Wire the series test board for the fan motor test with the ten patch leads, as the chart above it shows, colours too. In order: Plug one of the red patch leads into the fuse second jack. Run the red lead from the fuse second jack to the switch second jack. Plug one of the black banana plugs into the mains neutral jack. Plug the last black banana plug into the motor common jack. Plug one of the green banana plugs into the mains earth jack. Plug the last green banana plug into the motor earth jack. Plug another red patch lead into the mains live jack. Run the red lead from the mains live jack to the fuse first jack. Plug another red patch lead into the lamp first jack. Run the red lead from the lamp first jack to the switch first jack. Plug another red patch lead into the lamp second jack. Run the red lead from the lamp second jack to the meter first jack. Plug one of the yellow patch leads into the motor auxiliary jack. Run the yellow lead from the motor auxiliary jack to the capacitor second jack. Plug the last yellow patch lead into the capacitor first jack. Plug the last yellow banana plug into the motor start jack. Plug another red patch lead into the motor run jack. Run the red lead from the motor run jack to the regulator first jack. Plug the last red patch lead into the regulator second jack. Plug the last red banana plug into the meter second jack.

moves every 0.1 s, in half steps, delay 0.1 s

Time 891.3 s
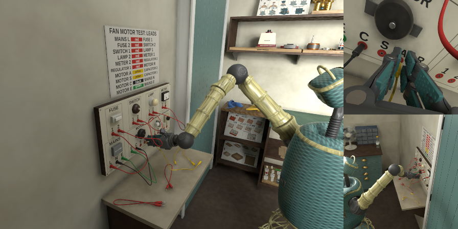C520 R473636509418528550547485587010e594544539

R490502505510496518500
R492498503
R485496508
R479496511
R476498511
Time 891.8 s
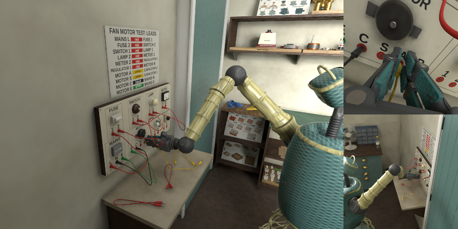C520 R472636510415518549547485587010e591546537

R479500511
R479500511
R476500511
hold
R479500511
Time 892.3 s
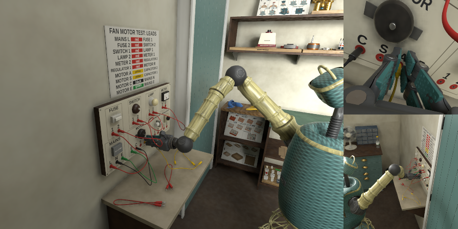C520 R471636510415518550547484587011e591546537

R485500508e495510509
R489500506500498506513
R490500505
hold
R501500499501500501500
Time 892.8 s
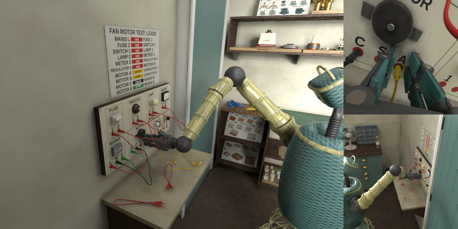C520 R469636511415517549547485587023e591547538

hold
hold
hold
hold
R522500488
R545500476
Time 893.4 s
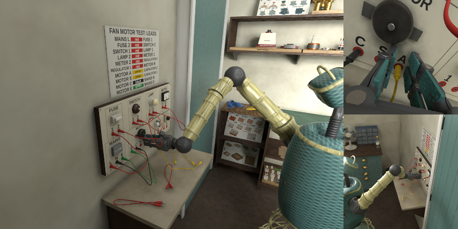C520 R470636511415516549547485587024e591547538

R565494465e518478490
R579494459e524474489
R596496453e526468481
R609496446500502500500e529466472
R617498448497508497500e527468468
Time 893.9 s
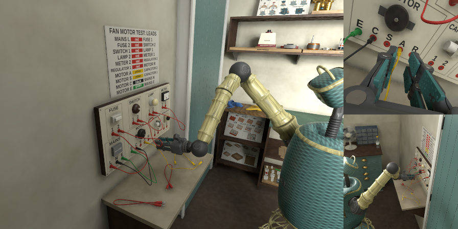C520 R488636502414516549547485587024e596541535

R619502455491518495503e525472468
R618508477478540488500e514484480
R617518495468562484503e500500494
R614534516461578488500e482516502
R607550535464588494500e468528505
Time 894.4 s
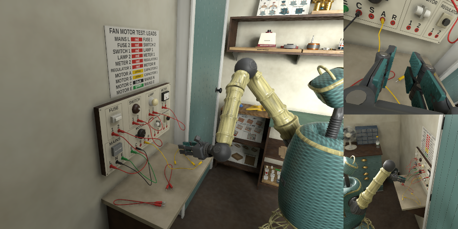C520 R524638493437534570573495568028e601535529

R592566548483588501500e452542487
R575584557504580504500e446542446
R557596562516566504500e460526391
R542594564520550502500e463528391
R527580556513530501500e472528416
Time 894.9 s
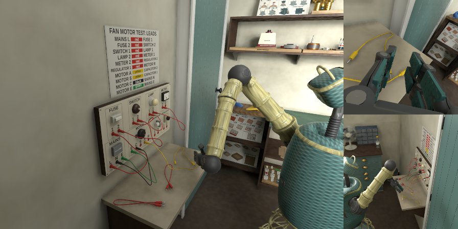C520 R545659508494536593600501506028e591543519

R510564545503514500500e483520451
R504532525e492508479
Re497502497
hold
hold
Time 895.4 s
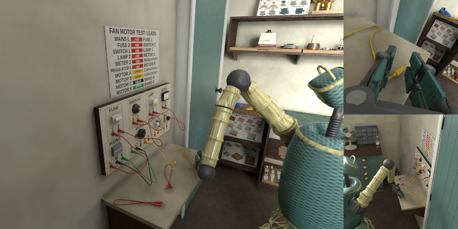C520 R547670515503532595600501496028e586548506

R499514516
R499528527
R499526521
R500512506
R500506500500498500472
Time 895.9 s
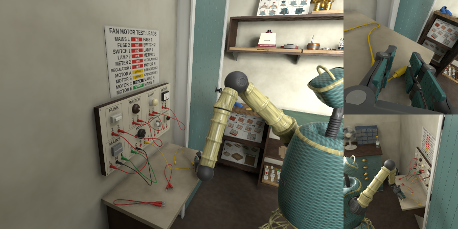C520 R547674519503532595600501496028e584550507

R500506500
hold
hold
hold
hold
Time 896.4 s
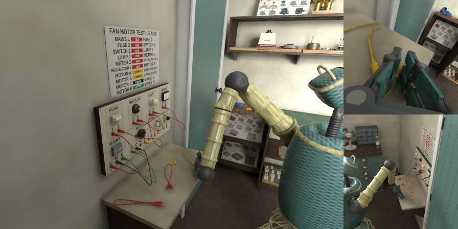C520 R547674519503532595600501497011e584550507

hold
R497474497e516482512
R494440492498496496500e536460514
R487408485501476479500e556438520
R477400481504452460500e567432522
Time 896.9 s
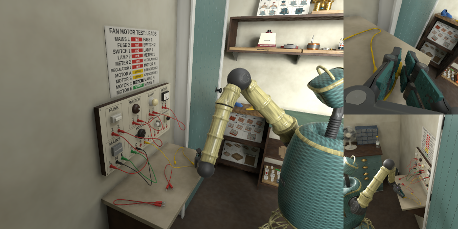C520 R546666518500533595600497501010e588546509

R468414481511436447500e566440523
R463434487518428440500e557450524
R455452496529428440500e547462517
R446464507539430444500e539470512
R430476525549430448500e527480503
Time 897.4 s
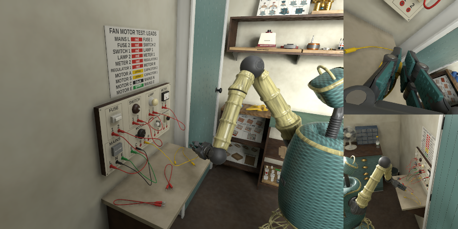C520 R537647515463530588574451547010e604531515

R416486539555434453500e516488498
R404490550554442463500e504496498
R396488555546454475500e495504509
R391484557526472486500e485512522
R393484556e478518532
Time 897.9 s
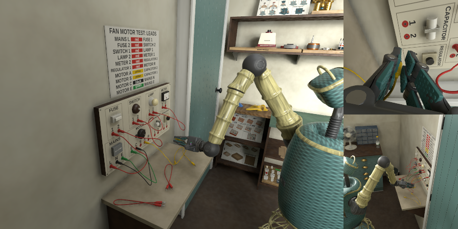C520 R511642528427513567517409538010e607529516

R411490545e475520529
R436496533500500500500e478520520
R467500518
hold
R500500500
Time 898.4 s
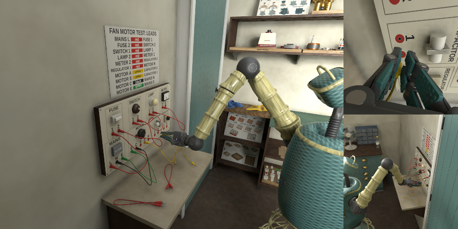C520 R493640537425513565516408536010e602533522

hold
hold
hold
R489498503500504500500
R478496509500506500500
R478498509500506500500
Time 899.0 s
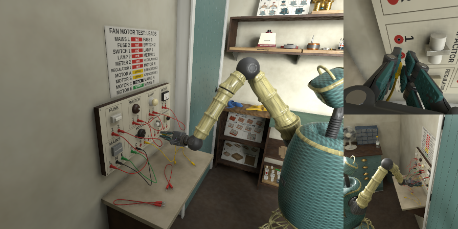C520 R492640537426513566516408536010e601534521

R486498506500502500500
R490498505
R490498505
hold
hold
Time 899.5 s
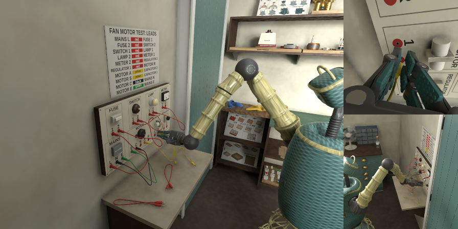C520 R488639539428514568517408536010e599535521

R496500502
Re499502510
hold
hold
hold
R497500500502490504500
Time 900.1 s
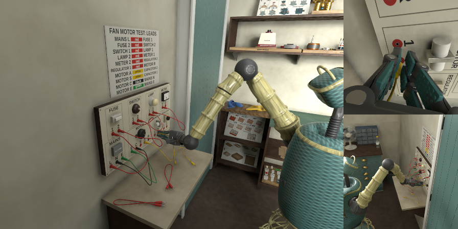C520 R488639539428513568517408536010e599536522

R496500502503480508500
R497500503503476508500
R497500503503478508500
R494500503503486506500
R489500503e496504516
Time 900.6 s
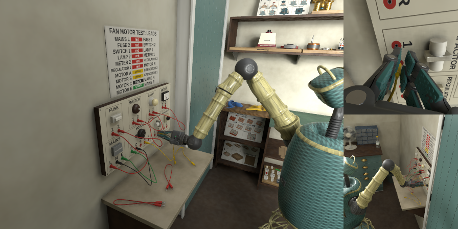C520 R488639540418507556517408536010e600535525

R483500506
R479500511
R479502511
R480502509
R476502511
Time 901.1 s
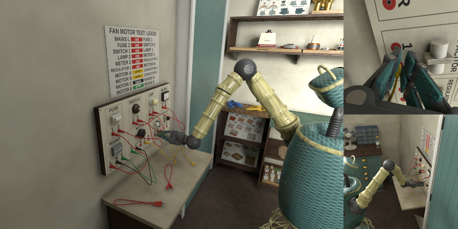C520 R487639540417507556517408536010e599536526

R475502512
hold
hold
R485502508
R489502506499496501513
R490502505
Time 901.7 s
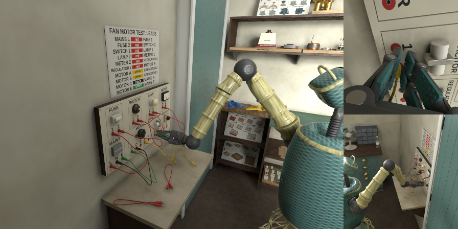C520 R486639540418506556517408536010e599536526

hold
hold
hold
hold
hold
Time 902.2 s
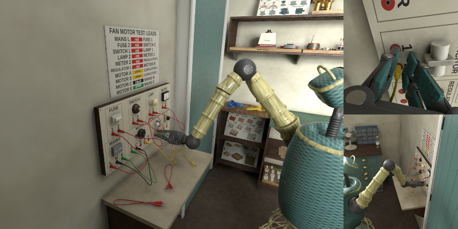C520 R485639541417506556517408536024e599536526

hold
hold
hold
R521500489e508494500
R544498473e517486491
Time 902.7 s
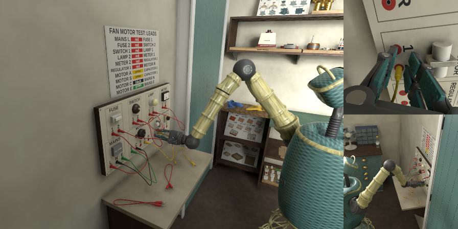C520 R485640541417506555517408536024e599536527

R562498454e521480478
R572498441e522476465
R589500438e527472460
R606500437500502500500e533470459
R613498441493514502500e536472459
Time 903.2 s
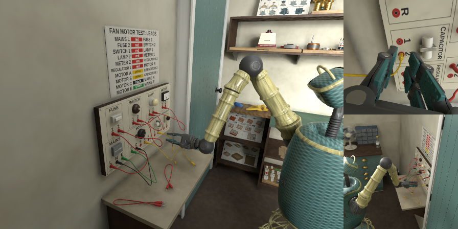C520 R505640527417507555517408537024e605531521

R612498449483528501500e533476462
R595496466473546502500e522484482
R579494481462562505500e511492502
R569498491453572506500e505498524
R565498495446580507500e503502547
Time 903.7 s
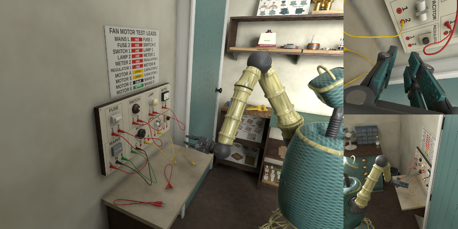C520 R531639517442521579536420548024e612525515

R559498501442586512500e500506564
R552500503442588514500e499510574
R545502501444586516500e499512576
R541504500450586518500e505512576
R535506500454586520500e511512576
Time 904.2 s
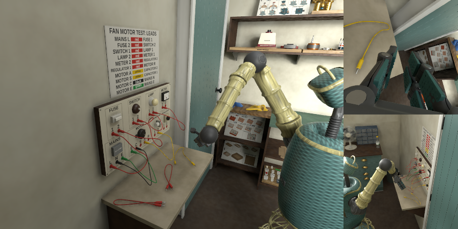C520 R546639517502561579580451536023e613526532

R530508501457586523500e518510574
R527508501463586525500e526506574
R523510499467586526500e535504571
R520512499471586528500e543500565
R516514501477586530500e550494555
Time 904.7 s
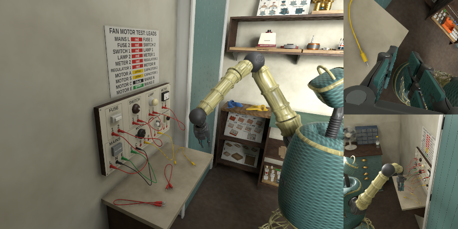C520 R553641516532588537594476476023e619528551

R511514500481584532500e555488544
R508514497485584530500e557482527
R506514497492582529500e555476505
R500514497497582527500
R497514494499582524500
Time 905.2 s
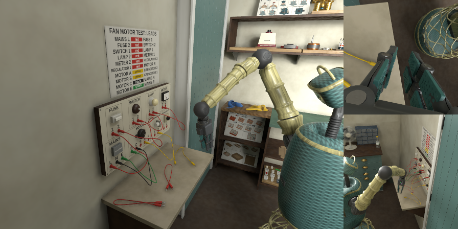C520 R556646516520598503553492416023e633524559

R494516495502582521500
R487518493503584517500
R483520492503584511500
R478522491503584508500
R474524489503584506500e479488411
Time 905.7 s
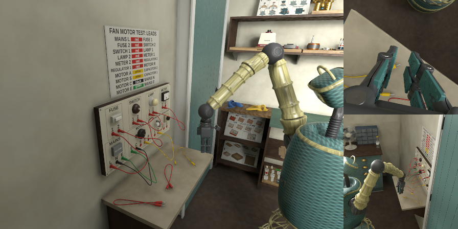C520 R552651515504600496478497403023e639516542

R470532491503582506500
R460546496503582506500
R458554498503570503500
R462556503501548501500
R473544505500524500500
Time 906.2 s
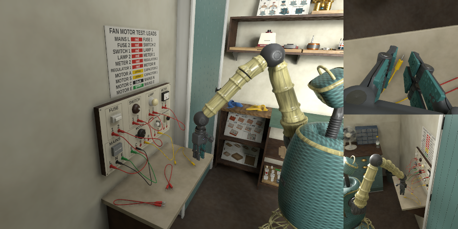C520 R542662513499600498419498442023e628516517

R487520505500508500500
hold
hold
hold
R499520499500508500496
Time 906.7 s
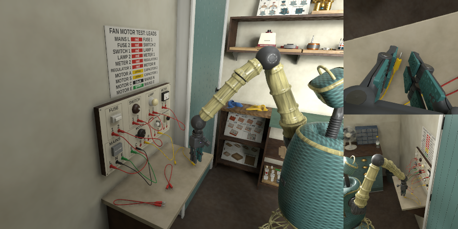C520 R540666514499600498415498447024e622519515

R499538499500514500500
R499542499
R497532500
R500522500
R500514500499500501480
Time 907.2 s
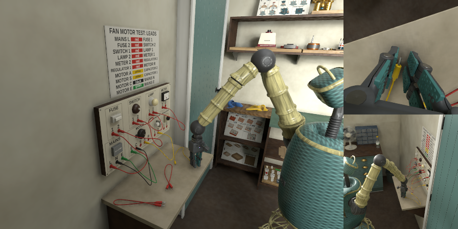C520 R539674514499600498412498453020e616523513

R500506500
hold
hold
R500496500
R500466500
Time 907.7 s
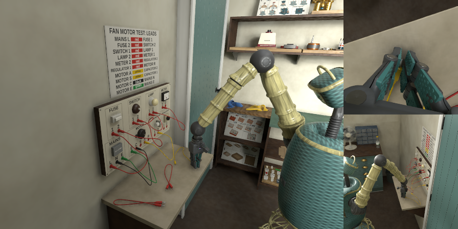C520 R539676514499600497412498453010e615523514

R501428501e551470501
R507392504501496499500e575458505
R514372508503490497500e591456509
R523364513504482496500
R533366517504474496500
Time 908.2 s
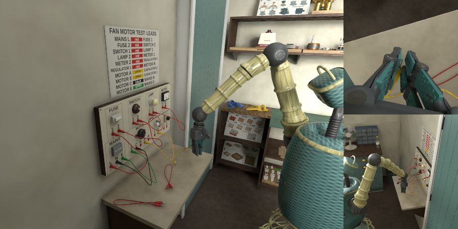C520 R541651516499600498414499448010e630515515

R536382517504470493500
R533400517504470493500e572478529
R529416516504474493500e560488570
R524434512504480496500e542504619
R517452511503484497500e528516625
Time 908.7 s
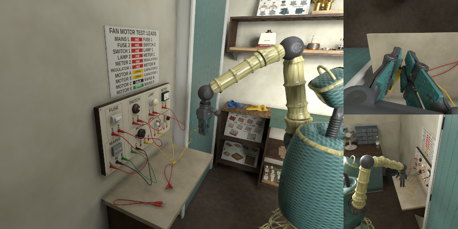C520 R550624519503600502429503430010e653508524

R513462510503486497500e519520606
R514462505503486497500e517520587
R514460505504486498500e515520575
R514458508504486498500e515522569
R522438512503480497500e520530587
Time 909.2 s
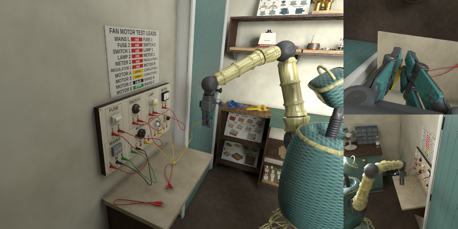C520 R555611522504600506441507420010e660513551

R534408516506472497500e527540605
R540386521507466496500e523550610
R540376521507464496500e506560607
R532376516507472496500e486560594
R520382511506484497500e479540554
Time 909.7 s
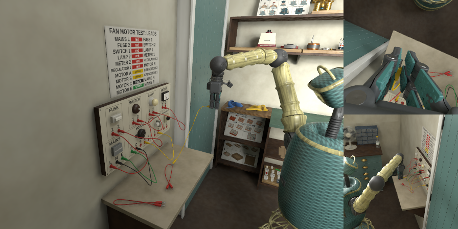C520 R564583527503599512466512407010e666524579

R512404508506488497500e488512513
R509438505506482497500
R507470507508472497500
R505490515513462498500
R506498520514454500500e502514521
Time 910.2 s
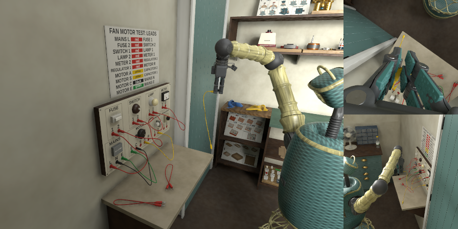C520 R567565531502598518485519403010e664530586

R505500521516450501500e502522530
R502502524516446501500
R498502523516446504500
R495500520514448505500
R493498519513452507500e508530535
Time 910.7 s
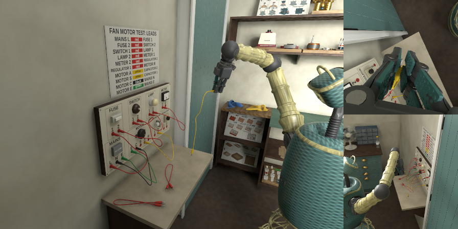C520 R568565537487595530531532411010e666535593

R492500517511458505500e505530535
R492502514509466505500
R495500506506478505500
R497498500503490503500
hold
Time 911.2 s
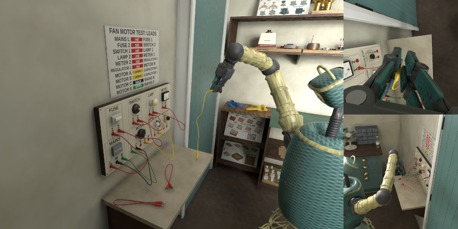C520 R566566541473591531555541427010e667541601

hold
hold
hold
hold
hold
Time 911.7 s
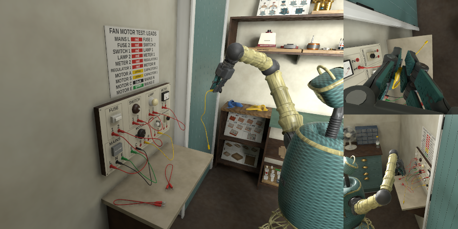C520 R566565541473591531555541428010e668542601

hold
hold
hold
hold
hold
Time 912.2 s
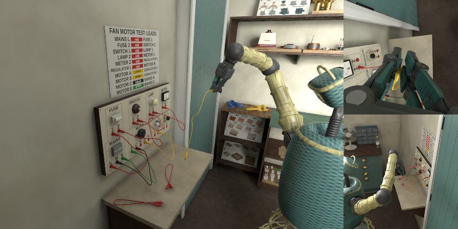C520 R566565541473591531555541428010e668541601

hold
R500500500
hold
hold
hold
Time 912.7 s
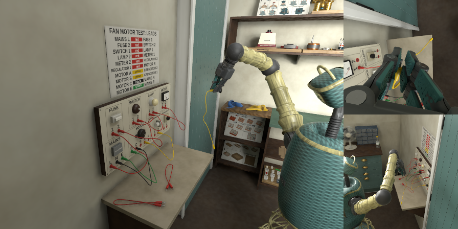C520 R566566541473591531555541428010e668542601

hold
hold
hold
hold
hold
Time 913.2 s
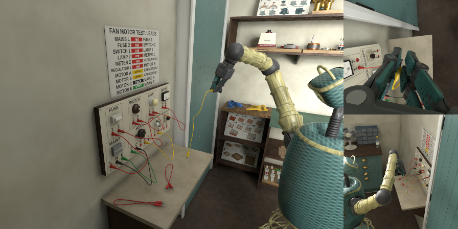C520 R566566541473591531555541428010e668542601

hold
hold
hold
hold
hold
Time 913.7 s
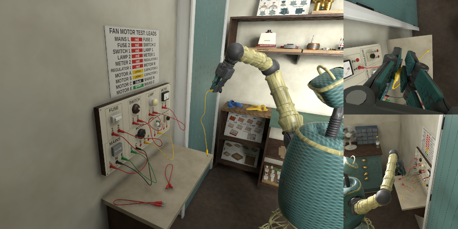C520 R566566541473591531555541428010e668542601

hold
hold
hold
hold
hold
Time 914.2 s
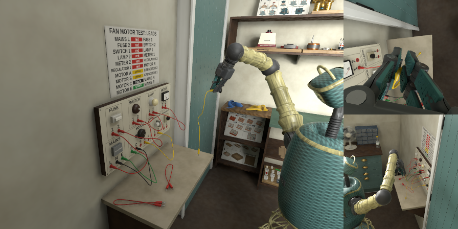C520 R566566541473591531555541428010e668542601

hold
hold
hold
hold
hold
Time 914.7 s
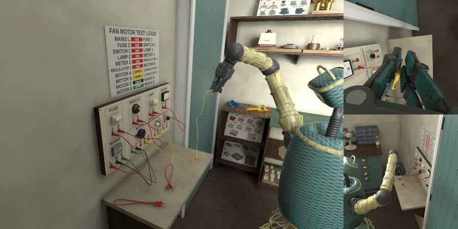C520 R566566541473591531555541428010e668542601

hold
hold
hold
hold
hold
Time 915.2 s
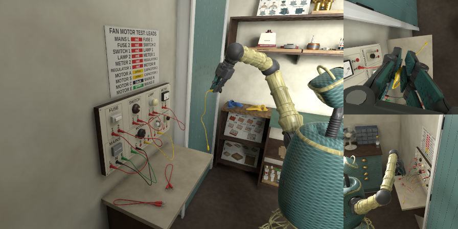C520 R566566541473591531555541428010e668542601

hold
hold
hold
hold
hold
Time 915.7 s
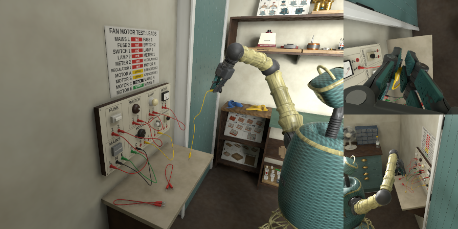C520 R566566541473591531555541428010e668542601

hold
hold
hold
hold
hold
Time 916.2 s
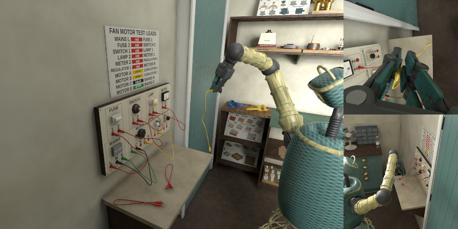C520 R566566541473591531555541428010e668542601

hold
hold
hold
hold
hold
